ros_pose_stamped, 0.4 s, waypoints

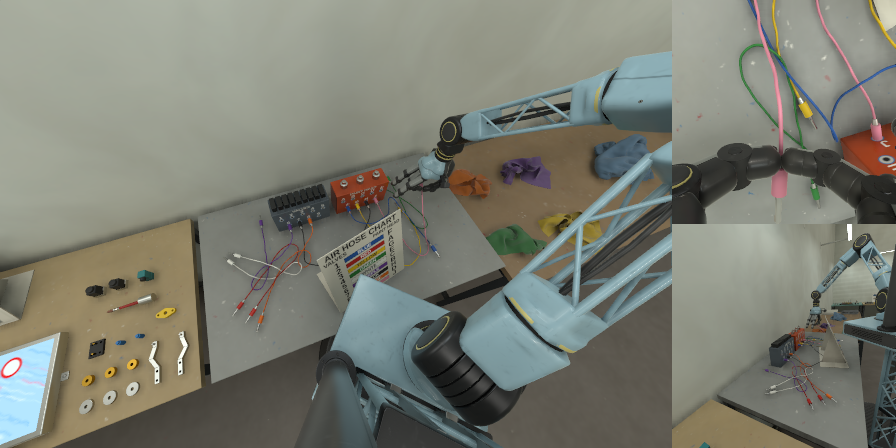R 619 132 144, -6 6 -100, -40 91 8, 0, tips 0 -15 158, 30 103 173, 0 8 160, -30 103 172. Camera -2 228 866, 42 19 -89, 40 -92 0
pose: {position: {x: 0.6185, y: 0.1321, z: 0.1437}, orientation: {x: 0.206, y: -0.978, z: -0.034, w: 0.025}}
gripper: {position: 0.0000}
thumb: {thumb_x: 0.0000, thumb_y: -0.0147, thumb_z: 0.1580}
index: {index_x: 0.0303, index_y: 0.1031, index_z: 0.1725}
middle: {middle_x: 0.0000, middle_y: 0.0078, middle_z: 0.1604}
ring: {ring_x: -0.0303, ring_y: 0.1032, ring_z: 0.1724}

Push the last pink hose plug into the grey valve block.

pose: {position: {x: 0.5240, y: 0.2044, z: 0.1755}, orientation: {x: 0.290, y: -0.954, z: -0.047, w: 0.058}}
thumb: {thumb_x: 0.0000, thumb_y: -0.0088, thumb_z: 0.1547}
index: {index_x: 0.0303, index_y: 0.0951, index_z: 0.1758}
middle: {middle_x: 0.0000, middle_y: -0.0019, middle_z: 0.1541}
ring: {ring_x: -0.0303, ring_y: 0.0942, ring_z: 0.1757}
